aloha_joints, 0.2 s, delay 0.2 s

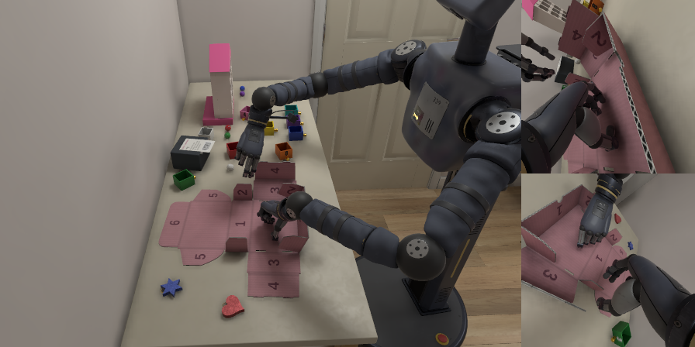R joints 57 36 -55 92 69 -68 -37, 598 -125 120, 25 -13 -96, 26 96 -6, 39, tips 15 20 124, 23 74 126, 6 74 126, -10 40 66, -22 39 60. L joints 57 32 -78 89 70 -41 -44, 559 38 1, 36 0 -93, -3 100 -1, 30, tips 13 -16 107, 16 -78 107, 6 -44 74, -10 -41 66, -22 -39 60. Torso joints 710. Base. Camera 699 831 849, -11 -78 -62, -99 16 -2
[0.986, 0.562, -1.361, 1.548, 1.227, -0.720, -0.766, 0.31, 0.013, -0.016, 0.107, 0.016, -0.078, 0.107, 0.006, -0.044, 0.074, -0.010, -0.041, 0.066, -0.022, -0.039, 0.060, 1.003, 0.621, -0.958, 1.598, 1.210, -1.186, -0.641, 0.41, 0.015, 0.020, 0.124, 0.023, 0.074, 0.126, 0.006, 0.074, 0.126, -0.010, 0.040, 0.066, -0.022, 0.039, 0.060, 0.710, 0.000, 0.000, 0.000]

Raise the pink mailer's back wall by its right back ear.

[0.967, 0.551, -1.372, 1.507, 1.246, -0.705, -0.804, 0.41, 0.017, -0.010, 0.111, 0.016, -0.084, 0.110, 0.006, -0.044, 0.074, -0.010, -0.041, 0.066, -0.021, -0.039, 0.060, 0.999, 0.569, -0.986, 1.520, 1.141, -1.125, -0.692, 0.42, 0.015, 0.019, 0.125, 0.024, 0.074, 0.126, 0.006, 0.075, 0.126, -0.010, 0.040, 0.067, -0.021, 0.040, 0.059, 0.708, 0.000, 0.000, 0.000]
